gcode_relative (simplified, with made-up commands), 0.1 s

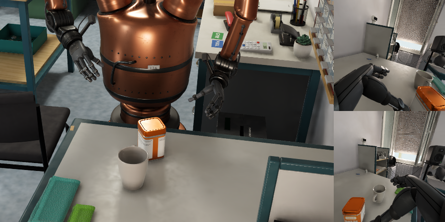R 522 -70 276, 6 72 -69, 98 9 17, 81, tips 13 -18 99, 17 94 102, 3 95 102, -11 96 98. L 472 244 160, 57 -69 -45, -79 -61 -7, 81, tips 13 10 103, 18 -89 104, 3 -89 105, -11 -90 102. Camera 1882 276 985, -85 -8 -52, -13 99 5

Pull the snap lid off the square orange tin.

T1 G91 G1 X7.9 Y19.1 Z-9.8 A-2.0 B1.1 C3.5 S80.6
T1 M100 (thumb) 0.1 -18.8 -6.2
T1 M100 (index) 0.1 10.0 -3.5
T1 M100 (middle) 0.0 6.1 -1.4
T2 G91 G1 X5.7 Y-12.0 Z-14.5 A-1.0 B0.4 C-1.7 S80.6
